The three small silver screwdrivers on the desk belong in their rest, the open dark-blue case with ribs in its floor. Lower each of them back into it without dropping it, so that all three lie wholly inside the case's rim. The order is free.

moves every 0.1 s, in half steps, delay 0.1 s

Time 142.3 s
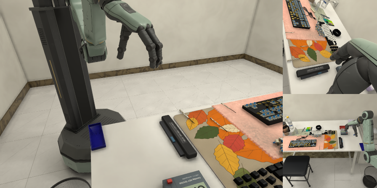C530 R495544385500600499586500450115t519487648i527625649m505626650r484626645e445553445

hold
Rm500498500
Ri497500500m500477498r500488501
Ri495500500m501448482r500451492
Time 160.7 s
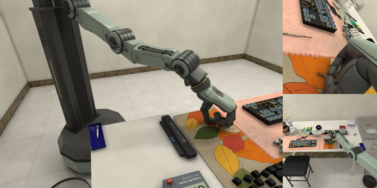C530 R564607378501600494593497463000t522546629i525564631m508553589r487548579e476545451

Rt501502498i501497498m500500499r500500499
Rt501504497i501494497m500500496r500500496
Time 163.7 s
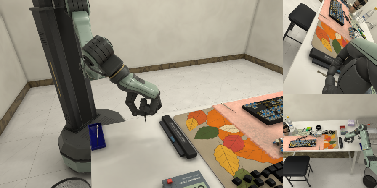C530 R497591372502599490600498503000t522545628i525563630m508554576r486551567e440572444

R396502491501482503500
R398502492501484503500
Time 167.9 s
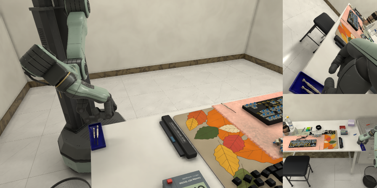C530 R463593370506599488597498526003t522540628i524572631m508552590r487548580e422574441

R599496527502506501500
R601500528500506500500
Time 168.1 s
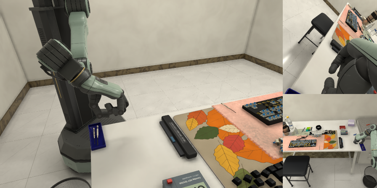C530 R474591373504599489597499524003t522540628i524572631m508552590r487548580e427574442

R599500527
R599500527499504497500
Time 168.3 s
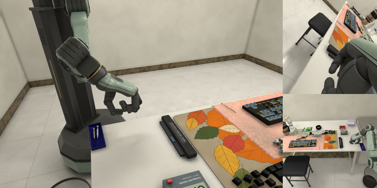C530 R485591376503599489598499521003t522540628i524572631m508552590r487548580e433574444

R599500527499506497500
R599500527499506497500
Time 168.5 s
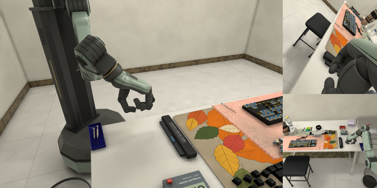C530 R496591379503599489598499520003t522540628i524572631m508552590r487548580e439574446

R601500528499506497500
R599500527499506497500
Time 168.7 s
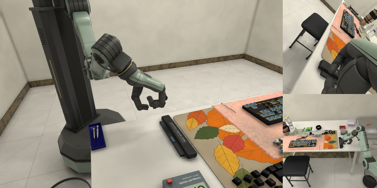C530 R507592382504599489598499518003t522540628i524572631m508552590r487548580e445574448

R599500527499506497500
R599500527499506497500
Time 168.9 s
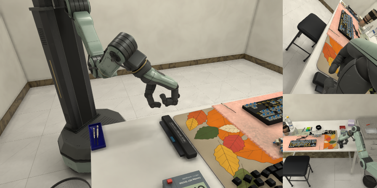C530 R518592385504599489599498515003t522540628i524572631m507552590r487548580e450573450

R599498527499504497500
R599500527499504497500
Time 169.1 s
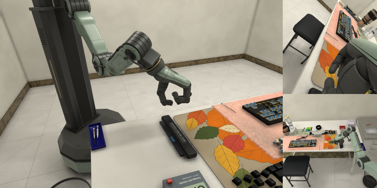C530 R530592389504599489599498513003t522540628i524572631m507552590r487548580e456571451

R599502527499506497500
R599504527497506496500
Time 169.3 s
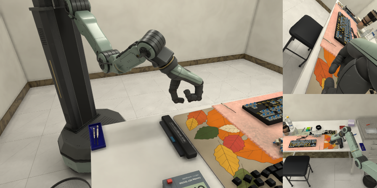C530 R541592392504599489599497512003t522540628i524572631m507552590r487548580e462568453

R599506527497506496500
R597506526499506497500
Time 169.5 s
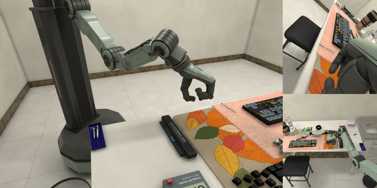C530 R552592395505599488600497509003t522540628i524572631m507552590r487548580e467565455

R592506523499506497500
R582508520
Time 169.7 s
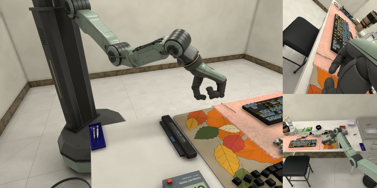C530 R563593398505599489600496507003t522540628i524572631m507552590r487548580e473560457

R571508519496504498500
R558506515
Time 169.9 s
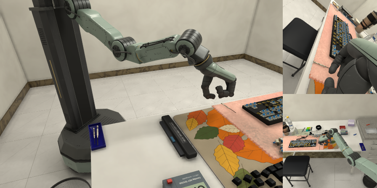C530 R573594400505599488600496505003t522540628i524572631m507552590r487548580e479555458

R545506512499502497500
R535504507499502497500
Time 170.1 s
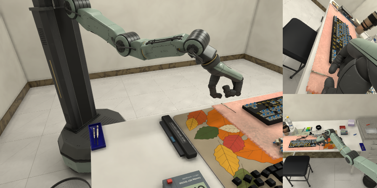C530 R579595402504599487600496504003t522540628i524572631m507552590r487548580e483550459

R519502503
hold
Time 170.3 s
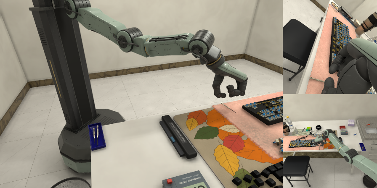C530 R584595404505599488600495503003t522540628i524572631m507552590r487548580e485545460

hold
hold
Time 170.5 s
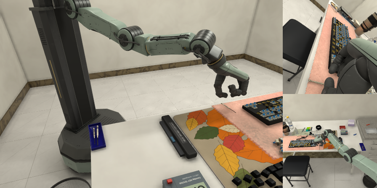C530 R584595404505599487600495503003t522540628i524572631m507552590r487548580e485545460

hold
R500514500
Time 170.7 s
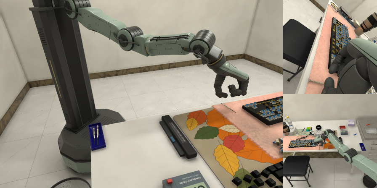C530 R584595404505599487600495503003t522540628i524572631m507552590r487548580e485545460

R501528498
R499536497
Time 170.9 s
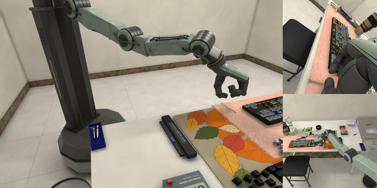C530 R584596404506599487600495503003t522540628i524572631m507552590r487548580e485545460

R499536497
R500532500
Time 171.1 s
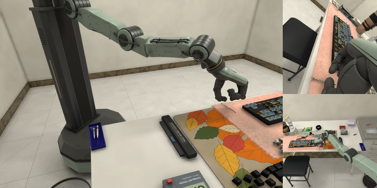C530 R584600403505599487600495503003t522540628i524572631m507552590r487548580e485545460

R500524500
R500516500
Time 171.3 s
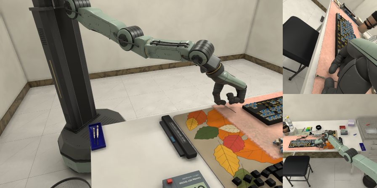C530 R584604403505599487600495503003t522540628i524572631m507552590r487548580e485545460

R500510500
hold
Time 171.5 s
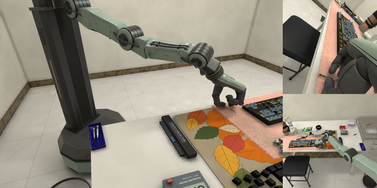C530 R584606403505599487600495503003t522540628i524572631m507552590r487548580e485544460

hold
hold
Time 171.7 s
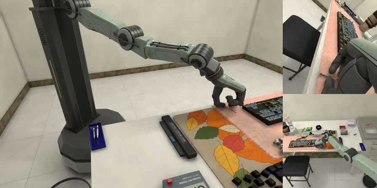C530 R584607403506599487600495503003t522540628i524572631m507552590r487548580e485544460

hold
Rt500501500i500498500
Rt500505500i500495500
